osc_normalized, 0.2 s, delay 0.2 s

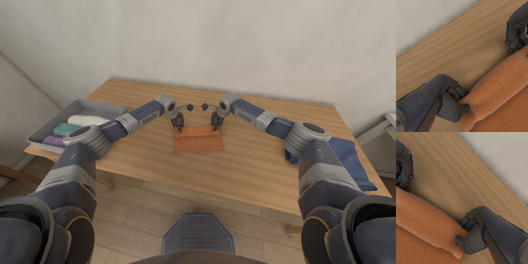R 615 -97 823, -29 7 -95, 95 8 -29, 15, tips 15 33 123, 21 62 125, 4 63 125, -12 60 122, -28 61 110. L 608 101 823, -29 -8 -95, -95 7 29, 13, tips 16 -32 124, 21 -59 124, 4 -62 124, -12 -59 122, -28 -60 109. Base. Head 0 52. Camera 108 0 1424, 62 0 -79, 0 -100 0

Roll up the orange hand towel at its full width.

[-0.008, 0.000, 0.023, 0.004, -0.093, -0.006, 1.00, 0.000, 0.000, 0.000, 0.000, 0.000, 0.000, 0.000, 0.000, 0.000, 0.000, 0.000, 0.000, 0.000, 0.000, 0.000, -0.005, 0.002, 0.028, 0.001, -0.093, 0.012, 0.99, 0.000, 0.000, 0.000, 0.002, 0.007, -0.004, -0.001, 0.007, -0.001, 0.000, 0.000, 0.000, 0.000, 0.000, 0.000, 0.000, 0.000, 0.000, 0.000, 0.000]
